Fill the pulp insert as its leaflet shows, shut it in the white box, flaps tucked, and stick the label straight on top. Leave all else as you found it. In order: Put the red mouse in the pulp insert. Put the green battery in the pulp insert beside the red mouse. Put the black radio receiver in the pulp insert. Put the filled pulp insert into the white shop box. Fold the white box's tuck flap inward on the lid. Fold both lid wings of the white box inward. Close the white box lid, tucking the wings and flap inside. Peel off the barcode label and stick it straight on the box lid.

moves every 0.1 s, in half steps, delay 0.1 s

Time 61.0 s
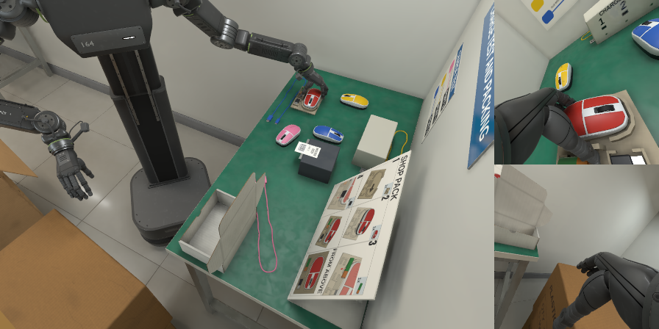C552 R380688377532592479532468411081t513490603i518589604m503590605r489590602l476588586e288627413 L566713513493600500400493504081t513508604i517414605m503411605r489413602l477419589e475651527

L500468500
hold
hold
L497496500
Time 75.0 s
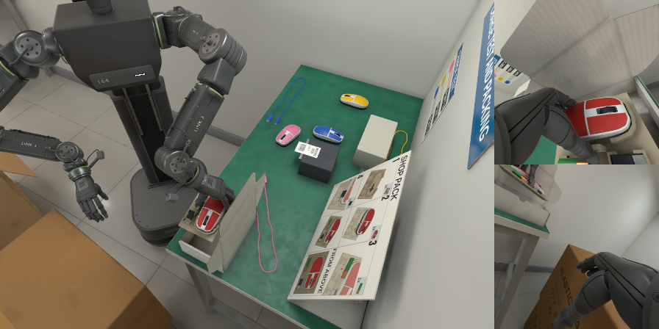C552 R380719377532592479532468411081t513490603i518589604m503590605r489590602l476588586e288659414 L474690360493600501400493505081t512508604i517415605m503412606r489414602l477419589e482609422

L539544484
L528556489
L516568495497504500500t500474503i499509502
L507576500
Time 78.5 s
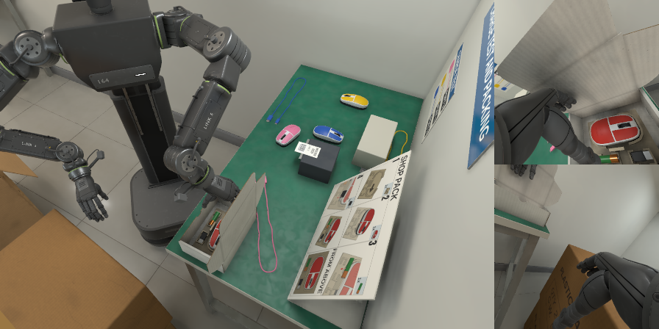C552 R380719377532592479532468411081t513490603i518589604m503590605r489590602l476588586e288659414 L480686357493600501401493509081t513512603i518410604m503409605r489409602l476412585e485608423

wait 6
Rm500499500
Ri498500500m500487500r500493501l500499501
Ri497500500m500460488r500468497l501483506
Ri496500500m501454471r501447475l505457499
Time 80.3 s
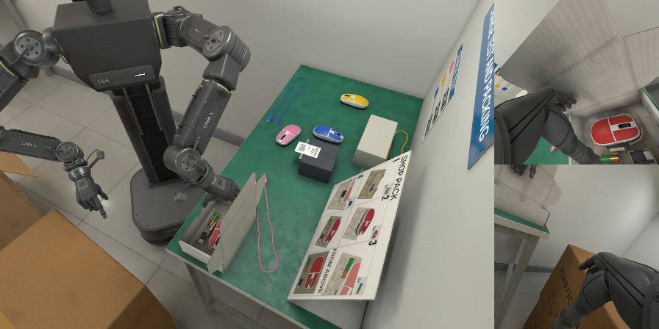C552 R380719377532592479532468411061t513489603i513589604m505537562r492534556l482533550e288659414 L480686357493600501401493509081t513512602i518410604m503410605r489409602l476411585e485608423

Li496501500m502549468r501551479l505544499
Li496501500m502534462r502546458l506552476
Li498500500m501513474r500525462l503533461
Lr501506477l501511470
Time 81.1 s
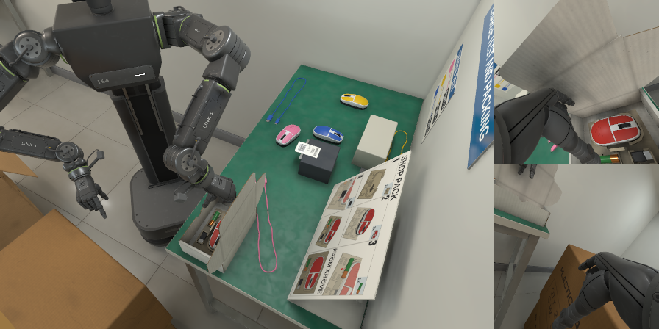C552 R380719377532592479532468411061t513489603i513589604m505537562r492534556l482533550e288659414 L480686357493600501401493509061t513511603i513411604m505463563r492467559l482468552e485608423

R498406442502500501500t500512501i500488501 L481440523t500488501i500512501l500500499e494444515
R497384426t500512500i500487500 L475428527497502500500t500488500i500512500e489430519
R497376420503502500500t500512500i500487500 L465426521492506501500t499488500i499513500e485428521
R498374419t500512500i500488500 L453428513484510501500t500488500i500513500
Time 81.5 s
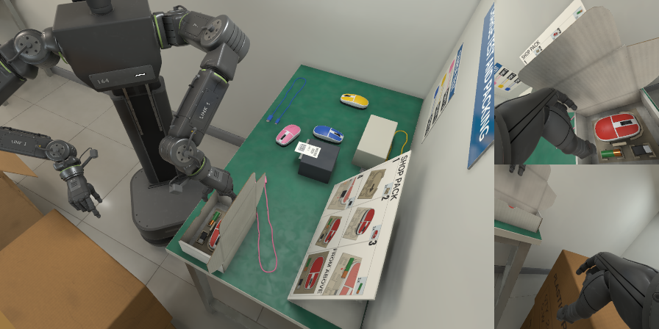C552 R380708370532593479532469411041t513503605i513575605m505537562r492534556l482533550e287652411 L477679359493600501401493509041t513497605i513425605m505463563r492466556l482467550e484600425

R498372419503502500500t500512500i500488500 L434438501474518501500t500488500i500512500
R499372417t500510500i500489500 L414454491464526498500t500490500i500512500
R499372417503500500500t500508500i500495500 L396472483458532496500t500492500i500505500
R499372417t500502500i500497500 L382486478456536495500t500498500i500504500
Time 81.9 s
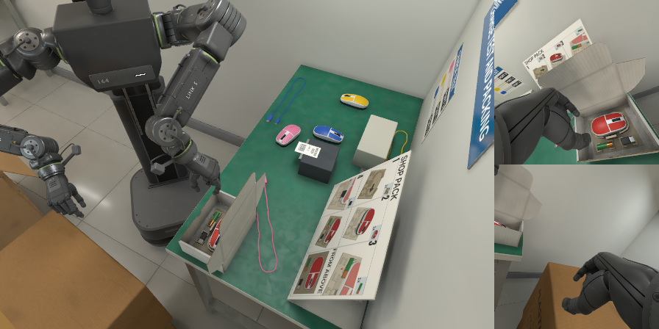C552 R379689357531593480531470410018t513517605i513559605m505537562r492534556l482533550e286643407 L468669360493599490402495518018t513483605i513441605m505463563r492466556l482467550e482591429

R499372417503500500500t501509498i501488497m500500499r500500499l500500499e518448469 L397494478464532495500t500496500i500502500
R499374417t500501500i500498500m501500500r500501500 L430500488477522498500t500498499i500503499
R500374416503502500500t500507499i500494499m501500500r500501500 Lt501490497i501510497m500500498r500500499l500500499
R502374417t502520493i503483493m500500498r500500498l501500499 Lt500498500i500502500m500500499r500501500l501500500
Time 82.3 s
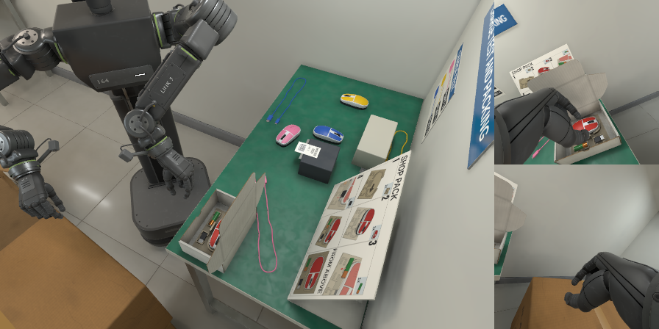C552 R379670343531593482531472409007t513524604i514550604m505537562r492534555l482533550e288635403 L452667356492595471406503535011t513478604i513445605m505463563r492466556l482467550e477589427

R502372417503502500500t500502500i500499500m499500500r500499500l501500500 Lt500491498i501507498m500500499r500500499l500500499
R502372417503502500500t499493502i498510503l500500501 L500498503t501485495i502513495m500500497r500500497l501500498
R502374417504502501500r500500501 Lt499503501i499495501m500500501r500500501l500500501
R502374420504502501500m500500501e560450455 Lt499509503r500500501l500500501e500504497
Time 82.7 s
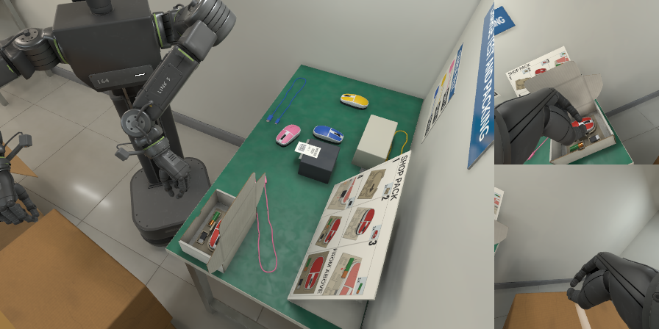C552 R379650330531594484531474408002t513529603i514549604m505537562r492533555l482533549e293629397 L451667355491595470407503536000t513467602i514456602m505463560r492466554l482467549e476589426

R505376426506502499500e568446455 Lm500500502
R506378438507504500500e570442459 Lt500504501m500500501
R508400456507504500500
R506434475
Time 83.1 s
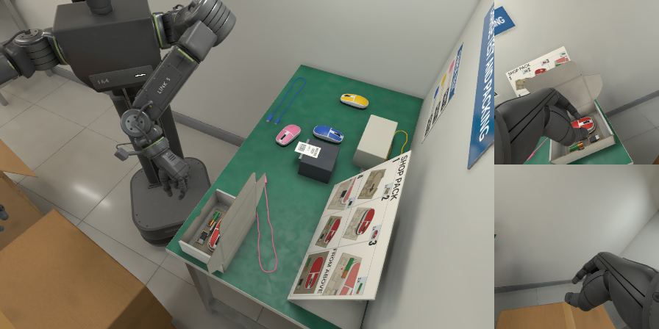C552 R379632317531594487530477407010t513524605i513555606m505537562r492534555l482533550e303621390 L451667355491595470407503536009t512476605i513446605m505463562r492466555l482467550e476589427

hold
hold
hold
hold
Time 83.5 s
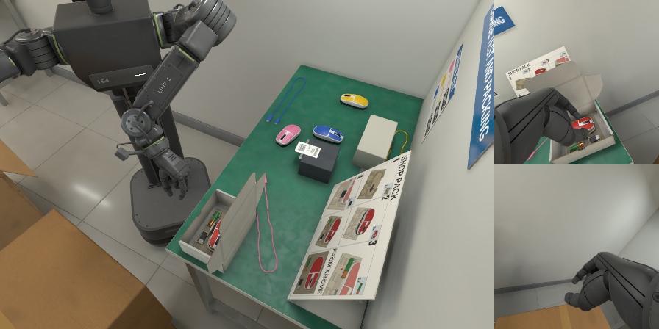C552 R379624314531594489529479406010t513524605i513555606m505537562r492534555l482533550e308617388 L451667355491595470407503536009t512476605i513446605m505463563r492466555l482467550e476589426

hold
hold
hold
R502500504 L503498502
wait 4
B500499503
B500498510
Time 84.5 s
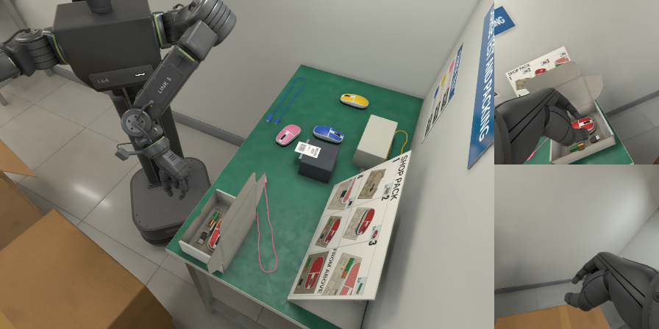C552 R379624314531594488528479406010t513524605i513555606m505537562r492534555l482533550e308617388 L451667355491595470407503536009t512476605i513446605m505463563r492466555l482467550e476589427

B501495522
B501492533
L502500501 B502490544
B502488554
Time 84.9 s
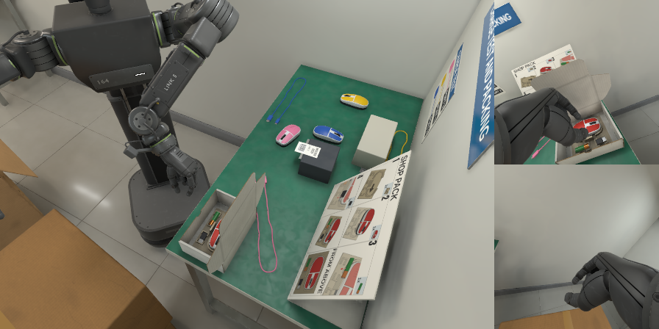C552 R388624313531594490534479408010t513524605i513555606m505537562r492534555l482533550e312617382 L457667358493595469405503531009t512476605i513446605m505463563r492466555l482467550e478589431

B503486562
B503485569
B504484574
B504482578
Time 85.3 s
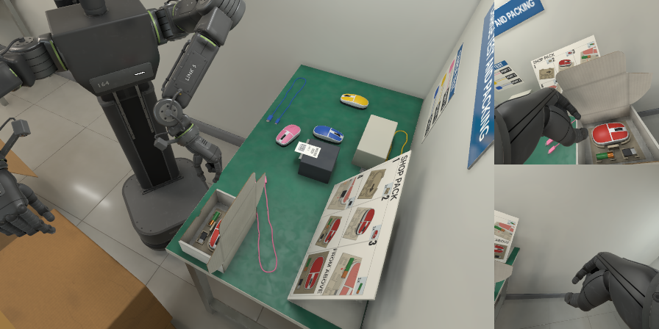C552 R414624312533594496550479416010t513524605i513555606m505537562r492534555l482533550e327617368 L474667370499595468401503513009t512476605i513446605m505463563r492466555l482467550e482589445

B504482580
B503482579
B503483577
B503484574
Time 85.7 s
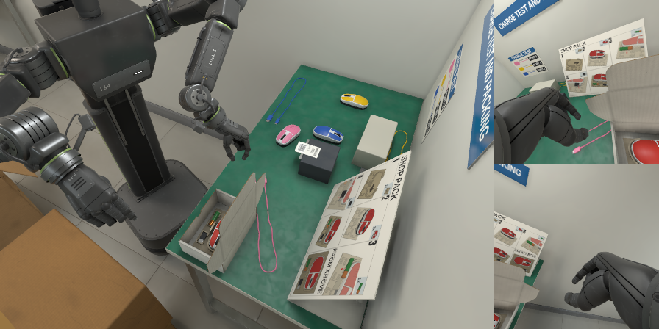C552 R448624319533594504568479430010t513524605i513555606m505537562r492534555l482533550e350617353 L492667389506595469401503490009t512476605i513446605m505463563r492466555l482467550e483589464

B504485569
B503486562
B502488553
B502490543
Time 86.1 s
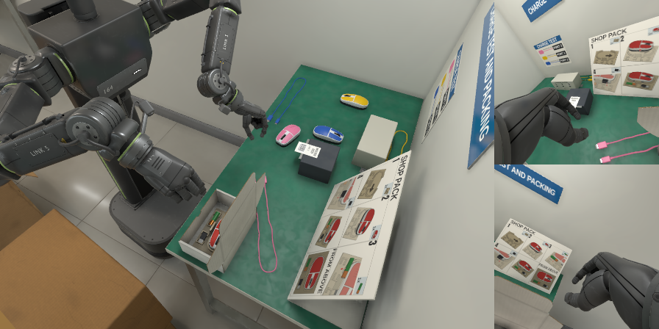C552 R475624332531594510581479445010t513524605i513555606m505537562r492534555l482533550e373617344 L505667409512595471405503470009t512476605i513446605m505463563r492466555l482467550e480589481

B501492533
B501495522
R498498503 B500498510
hold
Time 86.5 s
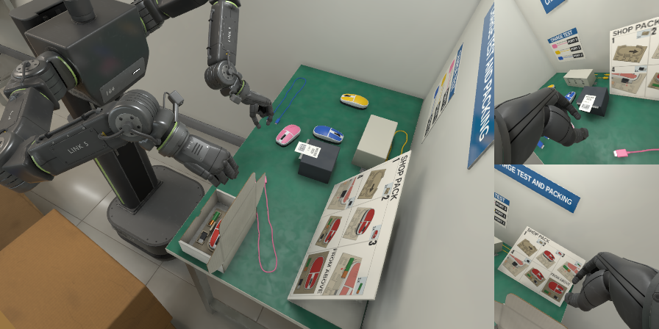C552 R488624340530594513586479454010t513524605i513555606m505537562r492534555l482533550e385617342 L509667420515595472408503460009t512476605i513446605m505463563r492466555l482467550e477589489

hold
hold
hold
hold
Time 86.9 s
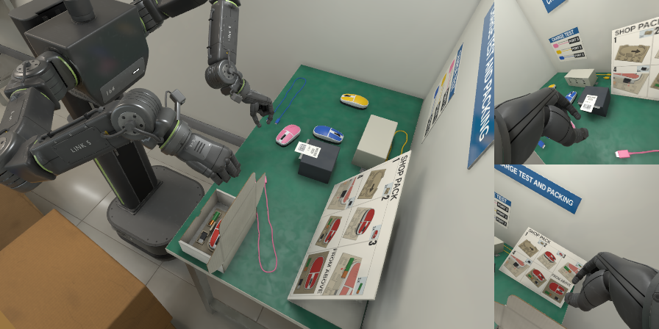C552 R488624341530594514586479454010t513524605i513555606m505537562r492534555l482533550e385617342 L509667421515595472409503460009t512476605i513446605m505463563r492466555l482467550e477589489

R499500504 L499502502
R498510503e504514501 L498512503e501516498
R498528503e504530501 L498528503e501532498
R499548502e503548500 L498548503e502550497
R499560502e503558500 L500560503e504560495
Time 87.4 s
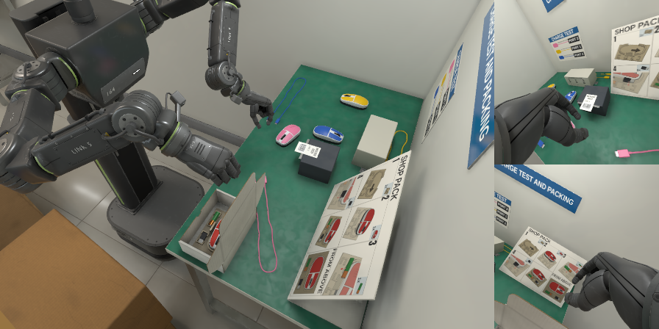C552 R488625341530594514586479454010t513524605i513555606m505537562r492534555l482533550e385619342 L509669421515595472409503460009t512476605i513446605m505463563r492466555l482467550e477590489

R500560503e503558500 L500562503e502562497
R499560504e502560501 L500562503e502564497
R498558503e504558501 L498558503e501562498
R498558503e504560501 L498558503e501562498
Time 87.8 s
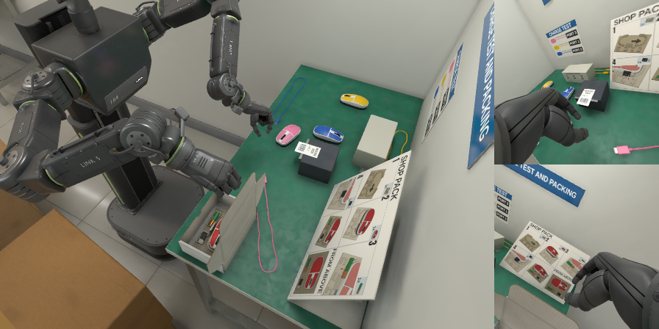C552 R488635341530594514586479454010t513524605i513555606m505537562r492534555l482533550e385627342 L509679421515595472409503460009t512476605i513446605m505463563r492466555l482467550e477599489

R498554503e504558501 L499554502e501560498
R498544503e506552502 L499544502e497552500
Re508536503 Le497536500
hold
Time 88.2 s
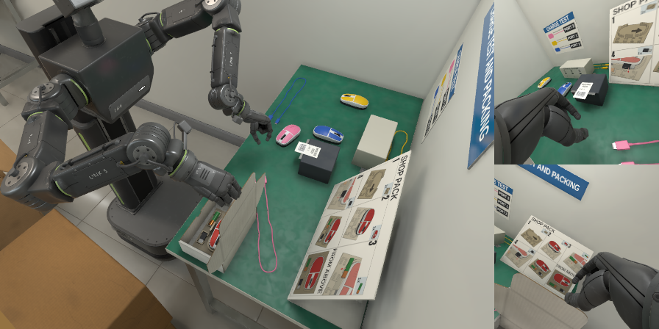C552 R488644341530594514586479454010t513524605i513555606m505537562r492534555l482533550e385636342 L509687421515595472409503460009t512476605i513446605m505463563r492466555l482467550e477608489

hold
hold
hold
hold
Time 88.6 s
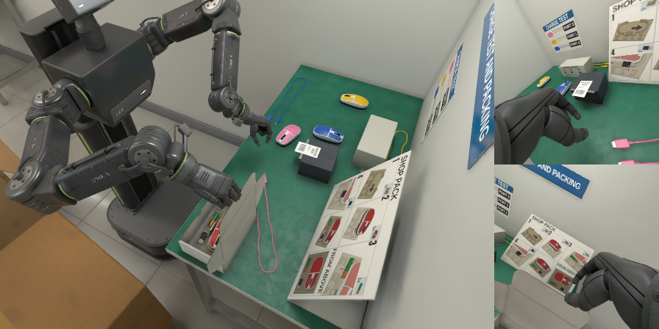C552 R488645341530594514586479454010t513524605i513555606m505537562r492534555l482533550e385639342 L509689421515595472409503459009t512476605i513446605m505463563r492466555l482467550e476610489

L496488472497512488500
L493474442493526475500e496508475
L495464416494536468500e501522471
L500458406497540468500e509534472
L508454402503540475500
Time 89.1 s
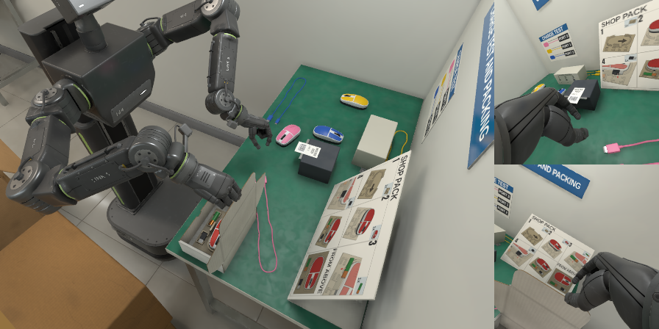C552 R488645341530594514586479454010t513524605i513555606m505537562r492534555l482533550e385639342 L509686414521593469406511469009t512476605i513446605m505463563r492466555l482467550e476611486

L515450399510536483500
L514448396518530493500
L510448398520524500500
L506460425515516503500
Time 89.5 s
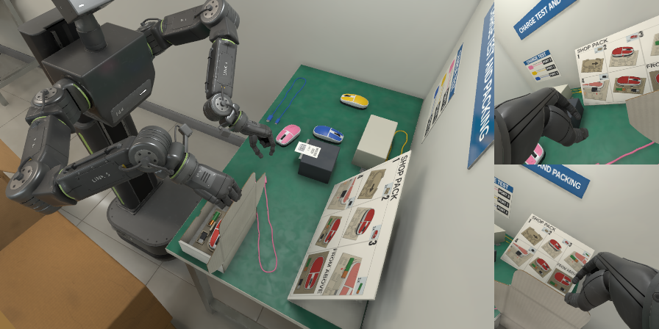C552 R488645341530594513586479454010t513524605i513555606m505537562r492534555l482533550e385639342 L511679398524592468403522488009t512476605i513446605m505463563r492466555l482467550e475614479

L502476457
hold
hold
hold
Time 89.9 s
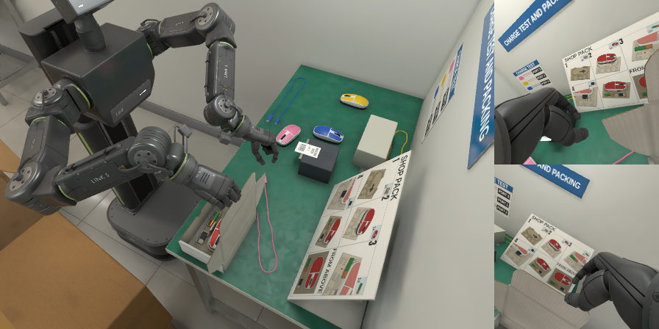C552 R488645341530594514586479454010t513524605i513555606m505537562r492534555l482533550e385639342 L512674388521594473402521496009t512476605i513446605m505463563r492466555l482467550e473616473

hold
hold
R502516501
R502534501
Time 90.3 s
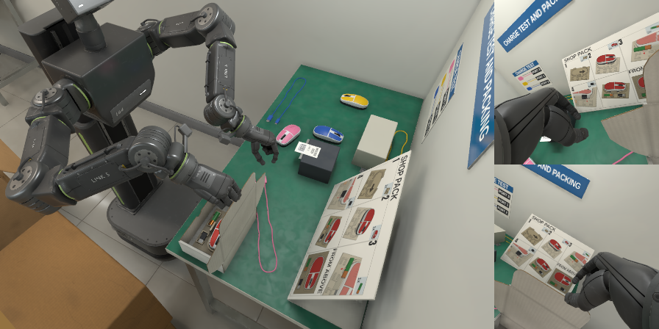C552 R488645341530594514586479454010t513524605i513555606m505537562r492534555l482533550e385639342 L512674388521594473402521497009t512476605i513446605m505463563r492466555l482467550e473616472

R502550501
R502554501
R500540500
R499524502
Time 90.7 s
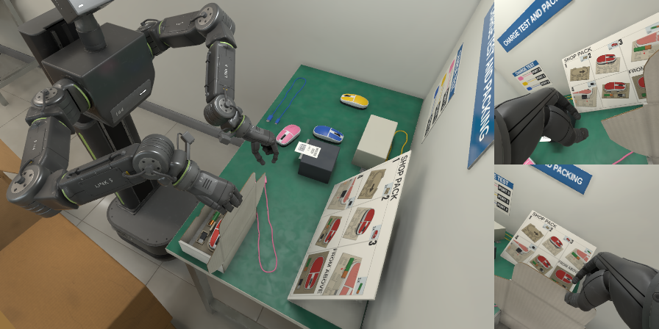C552 R489652340530594513586479454010t513524605i513555606m505537562r492534555l482533550e384642341 L512674388521594473402521497009t512476605i513446605m505463563r492466555l482467550e473616472

hold
hold
R499498504
hold
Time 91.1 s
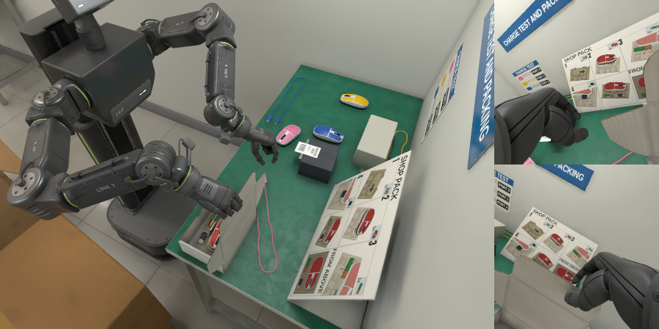C552 R489655340530594514586479454010t513524605i513555606m505537562r492534555l482533550e384643341 L512674388521594473402521497009t512476605i513446605m505463563r492466555l482467550e473616473

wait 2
Rt500506500i500493500
hold
Rt500505500i501492500
Rt500505500i501493499
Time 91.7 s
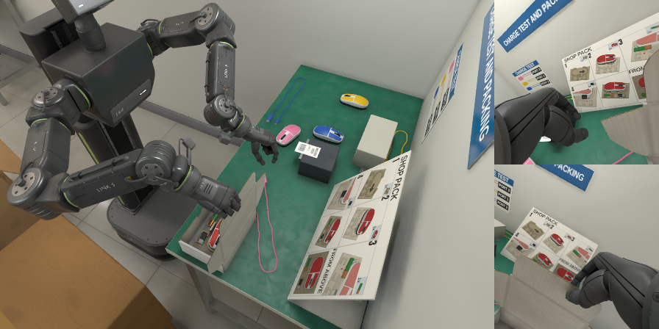C552 R489655340530594514586479454002t513528605i513549606m505537562r492534555l482533550e384643341 L512674388521594473402521497009t512476605i513446605m505463563r492466555l482467550e473616472

Rt500505500i501494499
Rt500505500
R494500505498500496500t500502499
R486502509496500492500t501508496i502490496m500500499r500500499l500500499
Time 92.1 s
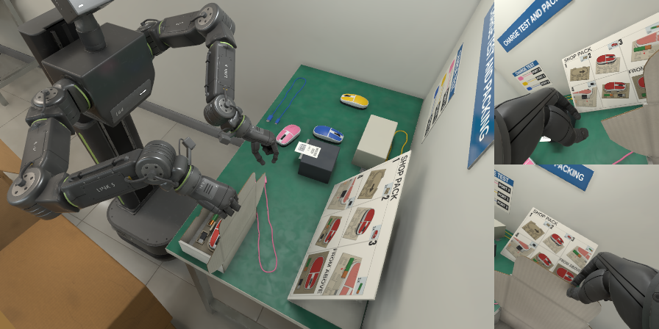C552 R489655340530594514586479454000t513532605i514544606m505537562r492534555l482533550e384643341 L512674388521594473402521497009t512476605i513446605m505463563r492466555l482467550e473616472

R477506515492500484500t502516493i503483492m500500497r500500497l501500498
R469508519488500479500t502520491i503480489
R465508521485500474500i503481490m500500497r500500498l501500498
R462510521484500471500m500500497r500500498l500500498
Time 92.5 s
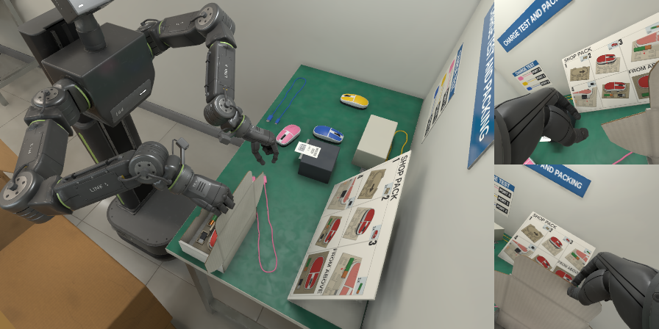C552 R485655342538592509584470455000t513534604i515543605m505537560r492534553l483533548e379645340 L511674388521594473402521497009t512476605i513446605m505463563r492466555l482467550e473616472

R462512521484500471500r500500498l500500498
R462516521486500472500m500500497r500500498l500500498
R462520521486498472500
R463524523487498473500m500500498r500500498l500501498
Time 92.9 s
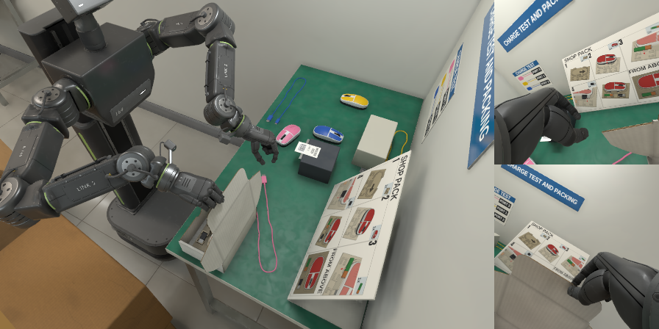C552 R480656345552585501578453458000t513534603i514543605m505537556r492533550l482533546e369648338 L511674388521594473402521497009t512476605i513446605m505463563r492466555l482467550e473616472

R465532521486498475500m500500498
R467540521486500475500t501517493m500500498r500501498l500501498
R473550517486500475500
R480558513488500476500
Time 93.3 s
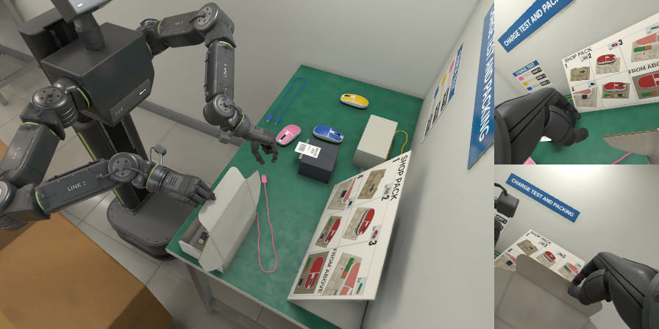C552 R475659348564577495570439462000t513535603i514543605m505537554r492534548l482534544e360652338 L511674388521594473402521497009t512476605i513446605m505463563r492466555l482467550e473616472

R486552509490498480500m500501499r499501499l500501499
hold
Rt502520491
R498510503498500499500
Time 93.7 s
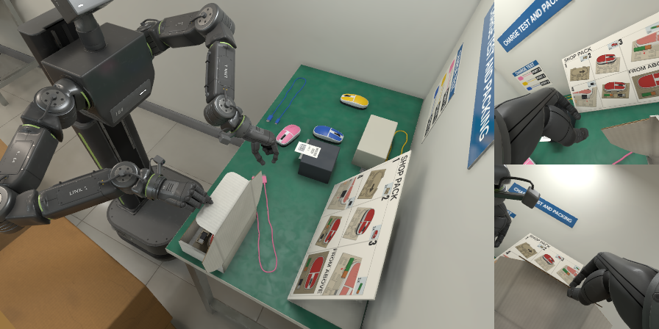C552 R473666349572569492564431466000t512532605i515543605m505538553r491535547l482535543e354657339 L511674388521594473402521497009t512476605i513446605m505463563r492466555l482467550e473616472

hold
hold
R502504501
hold
R500506503t502511496i502490496
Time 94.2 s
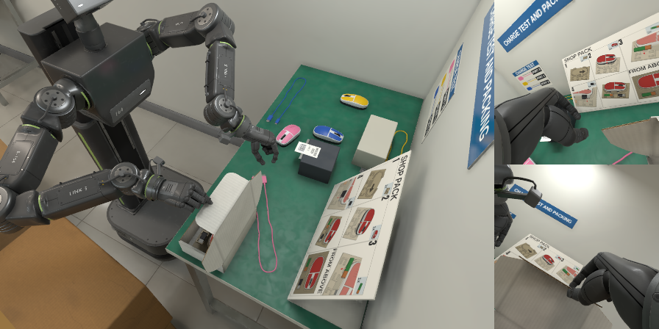C552 R472666349572569491563430467000t512531605i514542605m505538553r491535547l482535543e354658339 L511674388521594473402521497009t512476605i513446605m505463563r492466555l482467550e473616472

R500508503t501500500i500499500
R499510504t500499500i499501500e501494498
R498512506t499499500i499502500e498498499
R497512508t500499499i500502499
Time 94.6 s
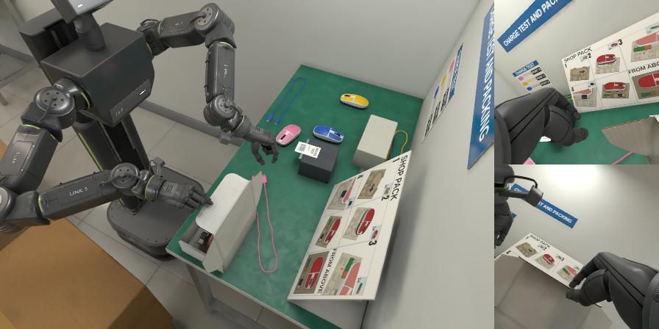C552 R472667349572569492563430466000t512529605i515544605m505538553r491535547l482535543e354658339 L511674388521594473402521497009t512476605i513446605m505463563r492466555l482467550e473616472

R495512506t500498499i500502499
R498520506t501494500i499509500m500499504r500499503l500499503
R503530502498500499500t500495500i498511500m500499503
R508540499t500498500i498510500m500499506r500499506l501498505
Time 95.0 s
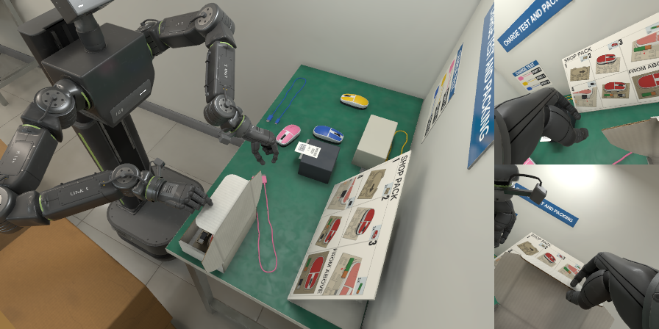C552 R472669350572569491563430466004t512526604i514549605m505537554r491535548l482535543e353658339 L512674388521594473402521497009t512476605i513446605m505463563r492466555l482467550e473616473

R514546495500500497500i498506500m500500504l500499503
R514534495500500500500m500501503l500500502
R507512498504500505500i499499500m500500502r500500502l500500501
R497482500508500513500i499497500m500500502l501499502
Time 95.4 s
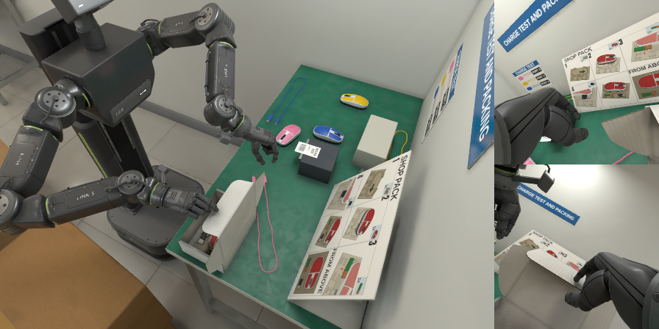C552 R474676349572569491563430467012t512524604i512560605m505537559r491534553l481533548e355661340 L512674388521594473402521497009t512476605i513446605m505463563r492466555l482467550e473616472

R488452503512502521500i500496500
R487428498513502530500i500495500m500500502r500500501
R490412490518500536500i500495500
R491412471519500539500i500496500
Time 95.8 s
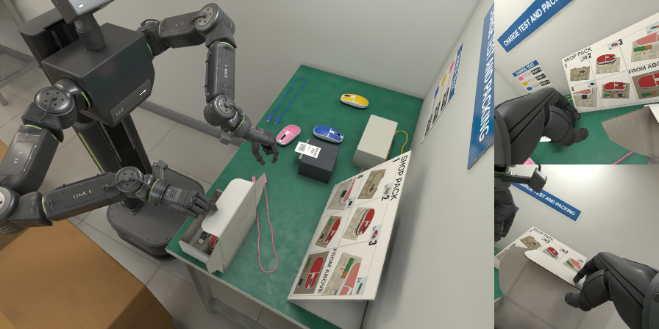C552 R473671348566575494568437463011t512524604i512558605m505537561r492533555l482532550e355657339 L512674388521594473402521497009t512476605i513446605m505463563r492466555l482467550e473616472

R491426451518504533500
R488448429513508527500i500499500
R485472409509514519500e504474498
R481488394505518514500
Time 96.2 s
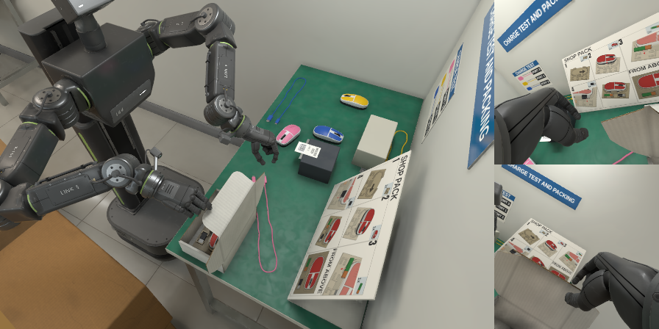C552 R471660341551586500578454456009t512524604i513554605m505536562r492533555l482532550e358649338 L512674388521594473402521497009t512476605i513446605m505463563r492466555l482467550e473616472

R480498389503522512500
R484512394504526511500
R490526408509534512500
R497544420514540511500
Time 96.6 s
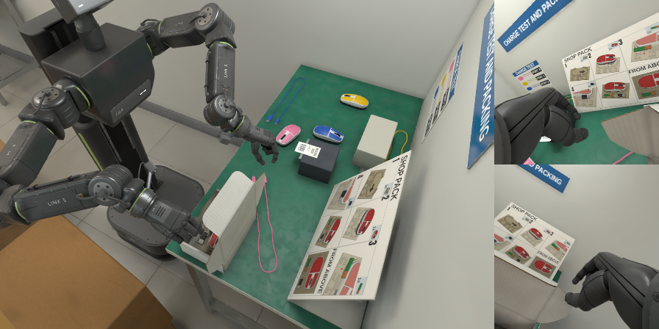C552 R468659324544590498576462447009t512524604i513554606m505536562r492533555l482532550e357647338 L511674388521594473402521497009t512476605i513446605m505463563r492466555l482467550e473616473

R501554431517544510500
R502558437517544510500
R502560440517546510500
R501552448516538509500
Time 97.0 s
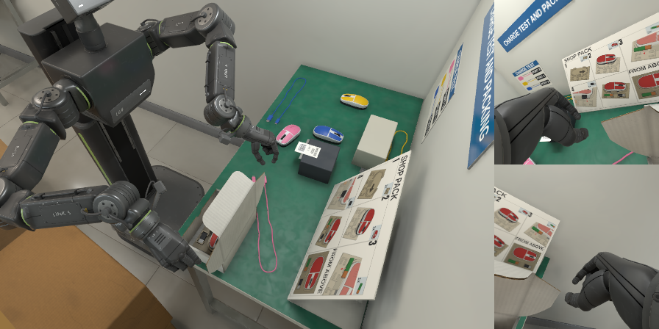C552 R468667312538592498564471429009t512524604i513554606m505536562r492533555l482532550e362648338 L512674388521594473402521497009t512476605i513446605m505463563r492466555l482467550e473616473

R499534467511526506500
R501516486
hold
R499500502
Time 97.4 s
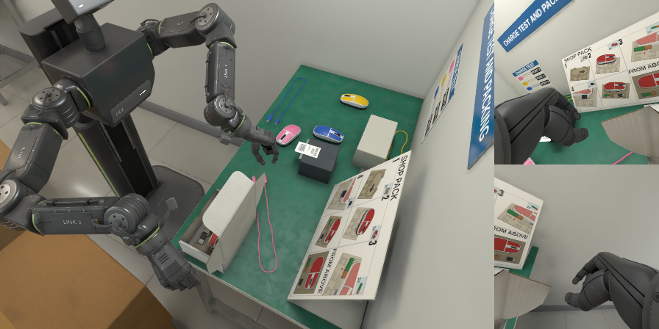C552 R468674305535594499553479417009t512524604i513554606m505536562r492533555l482532550e366650338 L512674388521594473402521497009t512476605i513446605m505463563r492466555l482467550e473616473

hold
hold
R510510520498506499500 L489510484500494500500
R521520535500512497500 L479520465497490500500
R529524549500512497500e530506503 L472526450497488500500e482548440
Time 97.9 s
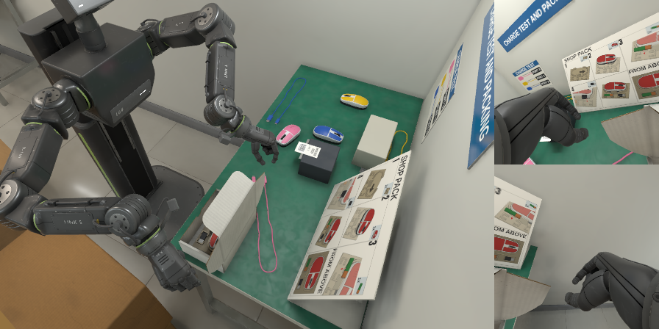C552 R468674306534594498551479417009t512524604i513554606m505536562r492533555l482532550e366650338 L511674388521594473402521496009t512476605i513446605m505463563r492466555l482467550e472616472

R530522550501510498500 L472524447497490500500e483554443
R523512539 L480516463e491548461
R513506527 L487508480e497534478
Le502522491
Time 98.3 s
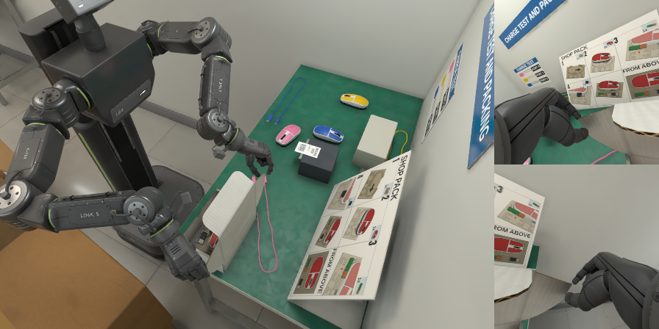C552 R473678312535594496546479414009t512524604i513554606m505536562r492533555l482532550e370651338 L508678380522594473403520490009t512476605i513446605m505463563r492466555l482467550e470623464

hold
hold
hold
hold
